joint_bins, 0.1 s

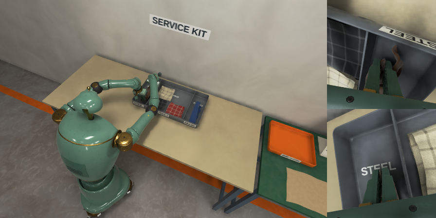R joints 105 15 -64 45 92 -89 -123, 808 -164 65, 48 18 -86, -2 -98 -21, 4. L joints 122 -13 -95 51 127 -88 90, 617 -154 67, 19 -25 -95, 3 97 -25, 7. Torso joints 149. Base. Camera -350 -621 1287, 60 17 -78, 36 -93 7

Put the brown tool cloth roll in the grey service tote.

128 126 128 124 128 127 127 4 127 128 128 128 127 129 128 17 128 128 128 128
